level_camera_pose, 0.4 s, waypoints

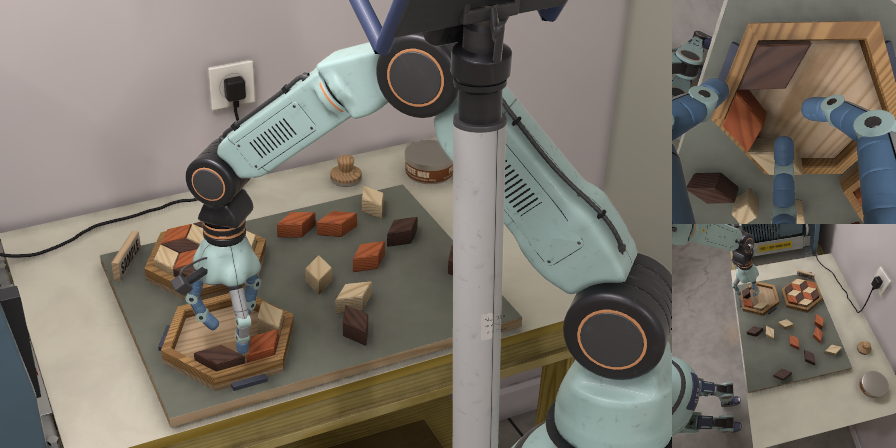R -164 1020 1277, -1 100 -3, -38 2 92, 54, tips 0 -56 147, 21 12 147, -21 12 146. Base. Camera 1111, -1 55 83, 100 1 0
R459755569499600497462502592054t500500500i500500500m500500500 B500500500

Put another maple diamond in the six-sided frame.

R490755593500600499476501597054
